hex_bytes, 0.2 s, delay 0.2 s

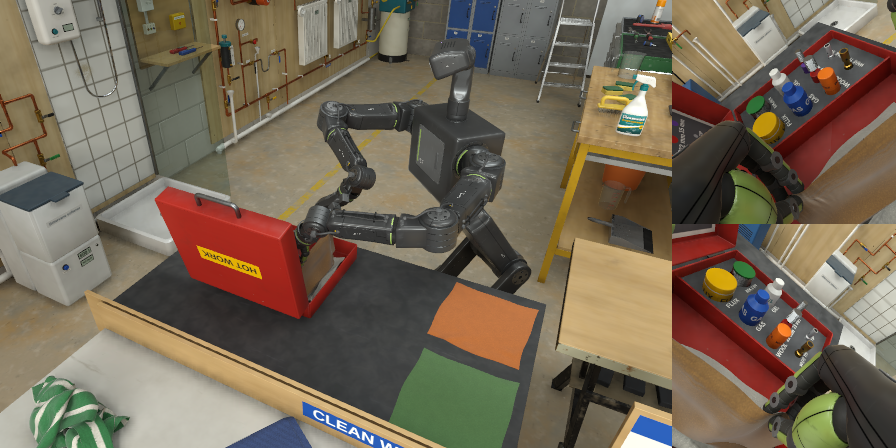R -24 864 1252, -1 100 -5, -94 1 34, 0, tips 14 38 123, 26 46 124, 2 47 124, -10 43 56, -22 42 51. L -107 861 1085, 5 100 7, 83 -1 -56, 0, tips 16 -33 123, 24 -45 124, 5 -42 123, -10 -43 56, -22 -42 51. Base. Camera 996, 0 56 83, 100 -1 0

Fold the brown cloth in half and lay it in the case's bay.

7E988485E800800800FF28008008008008008008008008008008008008008008007E577D866800800800FFF800800800800800800800800800800800800800800800800800800
